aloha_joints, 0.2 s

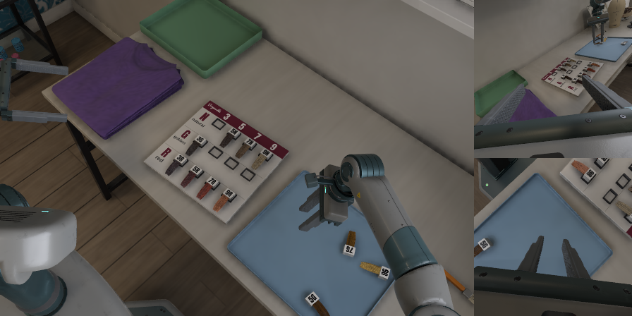R joints 96 41 -98 98 -69 80 -71, 582 -168 85, -18 25 -95, 82 58 0, 42. L joints -17 47 72 132 -67 85 -27, 371 458 258, 74 -58 -34, -65 -75 -14, 128. Torso joints 563. Base. Camera 100 -334 1103, 42 34 -84, 66 -75 2
[-0.300, 0.826, 1.259, 2.296, -1.162, 1.483, -0.463, 1.00, 1.684, 0.717, -1.704, 1.711, -1.199, 1.389, -1.240, 0.33, 0.563, 0.000, 0.000, 0.000]

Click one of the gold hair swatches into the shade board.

[-0.300, 0.827, 1.260, 2.296, -1.161, 1.483, -0.462, 1.00, 1.687, 0.695, -1.707, 1.605, -1.227, 1.565, -1.794, 0.33, 0.563, 0.000, 0.000, 0.000]
